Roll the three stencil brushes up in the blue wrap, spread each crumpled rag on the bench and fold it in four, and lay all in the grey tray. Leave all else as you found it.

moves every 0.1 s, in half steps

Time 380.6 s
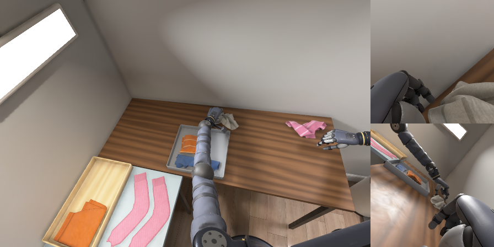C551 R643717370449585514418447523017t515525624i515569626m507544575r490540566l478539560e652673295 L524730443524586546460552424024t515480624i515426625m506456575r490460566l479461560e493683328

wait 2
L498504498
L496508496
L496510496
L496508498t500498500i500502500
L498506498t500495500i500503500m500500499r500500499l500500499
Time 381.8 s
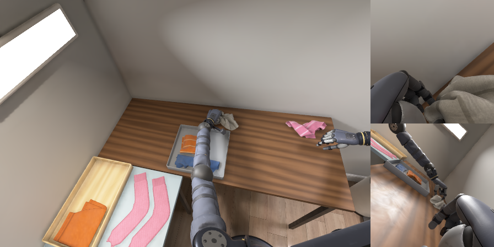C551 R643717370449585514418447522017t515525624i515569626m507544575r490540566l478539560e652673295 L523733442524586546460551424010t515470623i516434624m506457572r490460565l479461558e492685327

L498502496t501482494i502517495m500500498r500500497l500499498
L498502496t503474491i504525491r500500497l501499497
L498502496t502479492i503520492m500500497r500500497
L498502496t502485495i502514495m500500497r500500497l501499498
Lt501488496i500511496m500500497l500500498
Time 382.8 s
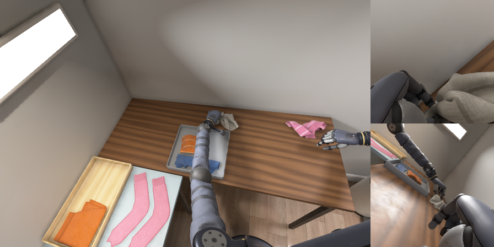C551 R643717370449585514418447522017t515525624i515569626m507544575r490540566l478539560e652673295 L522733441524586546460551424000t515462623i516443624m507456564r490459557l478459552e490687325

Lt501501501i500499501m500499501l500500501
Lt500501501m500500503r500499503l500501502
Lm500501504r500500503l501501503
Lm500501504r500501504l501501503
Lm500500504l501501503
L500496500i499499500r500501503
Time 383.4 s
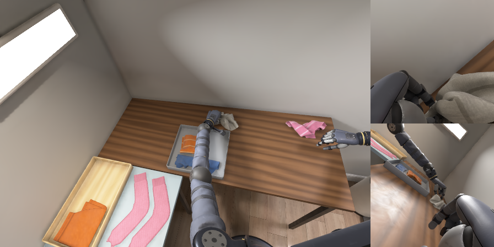C551 R643717370449585514418447522017t515525624i515569626m507544575r490540566l478539560e652673295 L522733441524586546460551424000t515463624i516442625m507457569r490459562l479460556e490687325

L500492500t500501500m500500502l500500502
L500490498m500500502
L500488498r500500501l500500501
L498488500
L498490500t500501500m500500501r500500501l500500501
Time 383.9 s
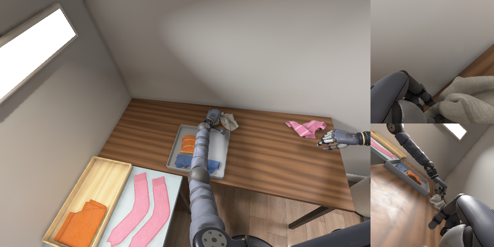C551 R643717370449585514418447522017t515525624i515569626m507544575r490540566l478539560e652673295 L522731441524586546460551424000t515464624i516441625m507456572r490460564l479461558e488688325

L500492500t500496500i500503500m500500502r500500502l500500502
L500494500
L500496500i500503500
Lt500496500i500504500
Lt500495500
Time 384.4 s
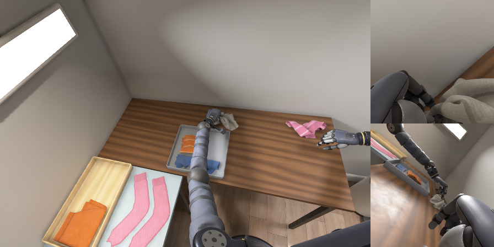C551 R643717370449585514418447522017t515525624i515569626m507544575r490540566l478539560e652673295 L522730441524586546460551424000t515462625i516443626m507457574r490460566l479461560e488688325

Li501505500
Lt501493499i501507499
Lt501492499
Lt501494499i501505499
Lt502484494i503516494m500500499r500500498l500500498
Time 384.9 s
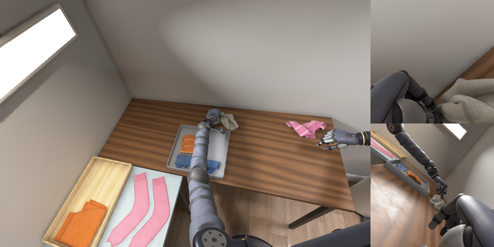C551 R643717370449585514418447522017t515525624i515569626m507544575r490540566l478539560e652673295 L522730441524586546460551424000t514460626i516443627m507457574r490460566l479461560e488688325

Lt503472488i505528488m500500497r500500497
L500496500t505465482i507535481l501500497
L502488498i506534482m500500497r500500497
L504480494502502498500m500500497r500500497l501499497
L504472490502504498500m500500497e474502493
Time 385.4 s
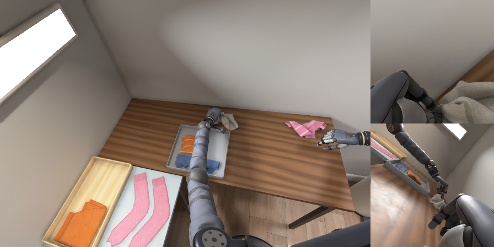C551 R643717370449585514418447523017t515525624i515569626m507544575r490540566l478539560e652673295 L523727440524585546460552425000t514460625i516445626m507456570r490460562l479460556e486688324

L504468490502506498500m500500497r500500497l500500498e472500495
L504466490m500500497l500500498
L504468490502504498500m500500497r500500497l500500498
L504464490502506498500m500500497l500499498
L504468490m500500497r499499498l500499498
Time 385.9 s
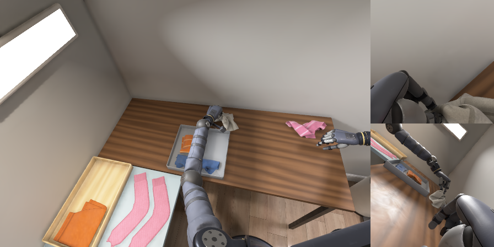C551 R643717370449585514418447522017t515525624i515569626m507544575r490540566l478539560e652673295 L524719438527584546457554427000t514460625i516445626m507456565r491460558l479460553e480689322

L504474492502504500500m500499498
L502486496l500499499
L502494498m500499499r500499499
hold
Lr500498499
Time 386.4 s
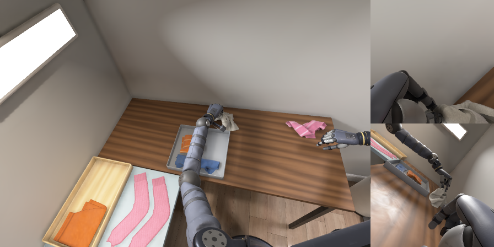C551 R643717370449585514418447523017t515525624i515569626m507544575r490540566l478539560e652673295 L525715437528584547456555429000t514460625i516445626m507455563r490458556l478458551e478688322

hold
R500500498500502500500 L502492500
R498498494500504502500 L508478498500502498500
R498496488500506502500 L518460495502506498500
R497492482502508502500 L524446491504508498500
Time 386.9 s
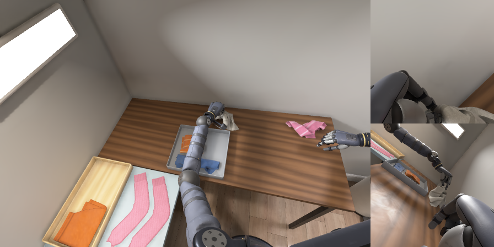C551 R643717369449585516419447525017t515525624i515569626m507544575r490540566l478539560e654679291 L528709436530583547455556430000t514460625i516445626m507455563r490457556l478458551e478688322

R495490478502510502500 L528436489504508496500
R495488476502510504500 L531436487504508496500
R493488476502510504500 L531436485504508496500
R493488476502510504500 L533436485504508496500
R493488476502510504500 L533436485506508496500
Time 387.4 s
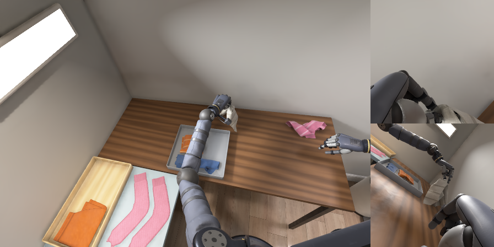C551 R641714363449583522423444532017t515525624i515569626m507544575r490540566l478539560e656692277 L536692433536580548452560436000t515460625i516445626m507455563r490457556l478458551e477685324

R495488476502510504500 L533436483506508496500
R493488474502510504500 L533438481504508496500
R493486474502510504500 L535438481504508496500
R493486472500510504500 L535440481504508496500
R493486472502510504500 L535440479504508496500
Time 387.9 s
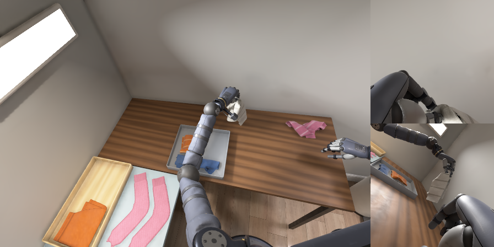C551 R640710356448581528429441539017t515525624i515569626m507544575r490540566l478539560e657700266 L545676428542577548449564442000t515460625i516445626m507455563r490457556l478458551e478682326

R491486472502510504500 L535436475504510496500
R491484472502510504500 L535434469502510496500
R489484470502512504500 L535434465502510496500
R487484467504512504500e502516448 L535434461504508496500
R487482467504512504500e502514450 L534434455504508496500
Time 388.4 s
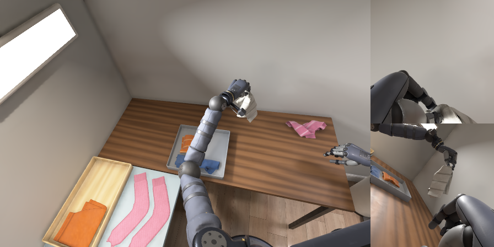C551 R637706348449579535435438544017t515525624i515569626m507544575r490540566l478539560e658705253 L555658419549574547447568449000t515460625i516445626m507455563r490457556l478458551e479678328

R487482467502510504500 L534436451502510498500
R487482469502510504500 L534442451502510498500
R487482469504512504500 L534448451502510496500
R485482471504512504500 L532456449502510496500
R485482471502510504500 L530460449504508496500
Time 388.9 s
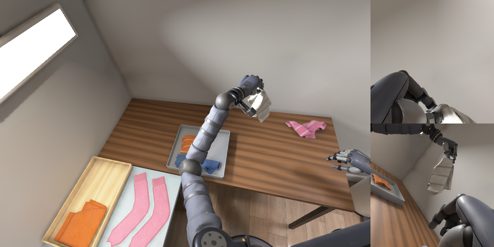C551 R634701341450576542442435549017t515525624i515569626m507544575r490540566l478539560e656709241 L563645408554572544445570454000t515460625i516445626m507455563r490457556l478458551e480676330

R485482473502510504500 L530468449504508496500
R485482475502512502500 L528474447502508498500
R485482475504512502500 L526476445500508498500
R485482475504512502500 L526476443500508496500
R485480475504512504500 L524480441502508498500
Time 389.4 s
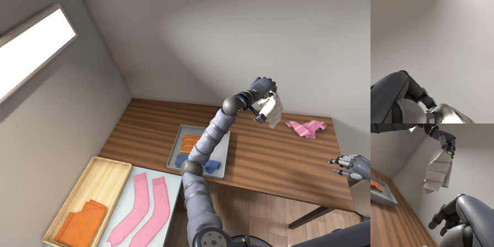C551 R630696334454574550449432553017t515525624i515569626m507544575r490540566l478539560e653712231 L572637392559569542444572460000t515460625i516445627m507455563r490457556l478458551e482676330

R483480477502510504500 L524482439502506498500
R483482479502510502500 L522486435502506498500
R483482479504512502500 L522488435502508498500
R485482481504510502500 L518492441500508498500
R487486485502508502500 L514496452500506498500
